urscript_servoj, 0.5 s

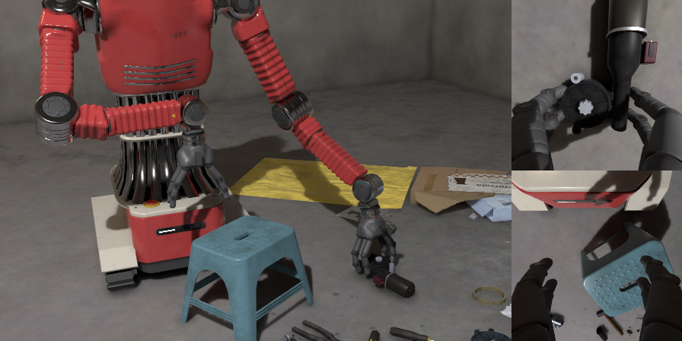R joints 83 13 -96 110 50 -90 8, 397 35 316, 0 0 -100, -2 100 0, 126, tips 18 -73 147, 18 73 147, -18 73 147, -18 -73 147. L joints 33 21 19 45 27 -48 73, 428 547 31, 14 5 -99, 33 -94 0, 88, tips 18 54 147, 18 -50 147, -18 -51 146, -18 52 146. Torso joints 35. Camera 1903 -239 899, -91 26 -32, 29 96 -4
servoj([1.4411, 0.2248, -1.6742, 1.9163, 0.8759, -1.5700, 0.1337]) # right
rq_move(0) # right
set_thumb([0.018, -0.073, 0.147]) # right
set_index([0.018, 0.073, 0.147]) # right
set_middle([-0.018, 0.073, 0.147]) # right
set_ring([-0.018, -0.073, 0.147]) # right
servoj([0.5682, 0.3740, 0.3277, 0.7894, 0.4635, -0.8447, 1.2800]) # left
rq_move(77) # left
set_thumb([0.018, 0.054, 0.147]) # left
set_index([0.018, -0.050, 0.147]) # left
set_middle([-0.018, -0.051, 0.146]) # left
set_ring([-0.018, 0.052, 0.146]) # left
set_torso([0.035])

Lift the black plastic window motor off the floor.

servoj([1.5146, 0.1557, -1.7161, 1.8995, 0.9302, -1.5420, -0.1498]) # right
rq_move(63) # right
set_thumb([0.018, -0.057, 0.147]) # right
set_index([0.018, 0.053, 0.147]) # right
set_middle([-0.018, 0.053, 0.147]) # right
set_ring([-0.018, -0.053, 0.147]) # right
servoj([0.3582, 0.4639, 0.2664, 1.2271, 0.6108, -1.0834, 1.0565]) # left
rq_move(109) # left
set_thumb([0.018, 0.021, 0.143]) # left
set_index([0.018, -0.004, 0.137]) # left
set_middle([-0.018, -0.004, 0.137]) # left
set_ring([-0.018, 0.007, 0.138]) # left
